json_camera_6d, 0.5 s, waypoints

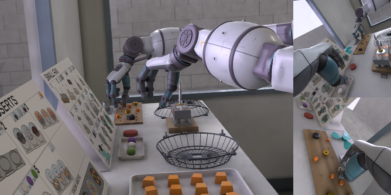R -114 20 1673, 6 98 20, -72 18 -67, 12, tips 21 36 153, 23 81 155, 9 55 93. L 28 0 1190, -19 88 43, 68 44 -59, 40, tips 22 -28 153, 30 -88 154, 6 -88 154. Base. Camera 386, -5 -98 -20
{"right": {"position": [-0.114, 0.020, 1.673], "rotation": [0.694, 0.104, -0.713, -0.718, 0.184, -0.672], "gripper": 0.012, "thumb": [0.021, 0.036, 0.153], "index": [0.023, 0.081, 0.155], "middle": [0.009, 0.055, 0.093]}, "left": {"position": [0.028, 0.000, 1.190], "rotation": [0.713, -0.179, 0.678, 0.675, 0.437, -0.594], "gripper": 0.040, "thumb": [0.022, -0.028, 0.153], "index": [0.030, -0.088, 0.154], "middle": [0.006, -0.088, 0.154]}, "base": [0.000, 0.000, 0.000]}

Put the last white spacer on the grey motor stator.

{"right": {"position": [-0.114, 0.028, 1.675], "rotation": [0.693, 0.104, -0.713, -0.718, 0.182, -0.672], "gripper": 0.007, "thumb": [0.021, 0.040, 0.153], "index": [0.023, 0.076, 0.155], "middle": [0.009, 0.054, 0.092]}, "left": {"position": [0.028, 0.000, 1.190], "rotation": [0.713, -0.180, 0.678, 0.675, 0.437, -0.594], "gripper": 0.040, "thumb": [0.022, -0.028, 0.153], "index": [0.030, -0.088, 0.154], "middle": [0.006, -0.088, 0.154]}, "base": [0.000, 0.000, 0.000]}
